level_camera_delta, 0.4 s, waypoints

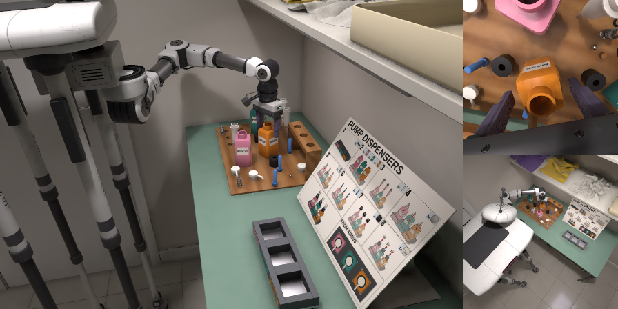R 96 590 1140, 0 100 0, -60 0 80, 80. Base. Camera 703, -3 52 86, 100 6 0

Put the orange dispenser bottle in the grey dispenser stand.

R500507500500500500500 B500500500
